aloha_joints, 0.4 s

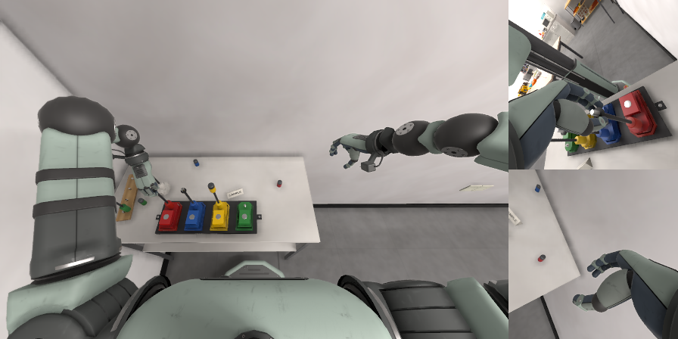R joints 169 48 6 126 24 -7 -53, 450 -271 1131, 0 0 -100, 91 42 0, 43, tips 13 11 104, 20 67 106, 6 67 105, -8 34 55. L joints 114 11 -37 76 -67 -67 -138, 408 366 1003, 1 -1 -100, 93 37 1, 13, tips 13 -26 104, 20 -51 105, 5 -52 105, -8 -36 48. Torso joints 834. Base. Head 0 56. Camera 126 0 1555, 56 0 -83, 0 -100 0
[1.992, 0.194, -0.651, 1.333, -1.168, -1.164, -2.400, 0.16, 0.013, -0.026, 0.104, 0.020, -0.051, 0.105, 0.005, -0.052, 0.105, -0.008, -0.036, 0.048, 2.945, 0.838, 0.098, 2.206, 0.411, -0.124, -0.931, 0.54, 0.013, 0.011, 0.104, 0.020, 0.067, 0.106, 0.006, 0.067, 0.105, -0.008, 0.034, 0.055, 0.834, 0.000, 0.000, 0.000, -0.002, 0.978]

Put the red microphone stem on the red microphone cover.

[1.823, -0.214, -1.067, 1.445, -1.263, -0.932, -2.992, 0.00, 0.012, -0.033, 0.103, 0.019, -0.047, 0.104, 0.005, -0.049, 0.104, -0.008, -0.036, 0.047, 2.946, 0.838, 0.099, 2.210, 0.411, -0.120, -0.929, 0.54, 0.013, 0.011, 0.104, 0.020, 0.067, 0.106, 0.006, 0.067, 0.105, -0.008, 0.034, 0.056, 0.835, 0.000, 0.000, 0.000, -0.002, 0.977]
